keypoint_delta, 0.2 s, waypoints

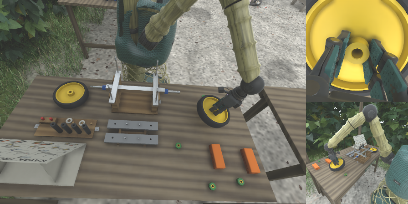R 406 656 432, -24 97 6, 68 12 73, 33. Base. Camera 768, 6 82 57, 100 -8 0

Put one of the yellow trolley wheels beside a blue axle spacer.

R515515539412436507370444502 B500500501
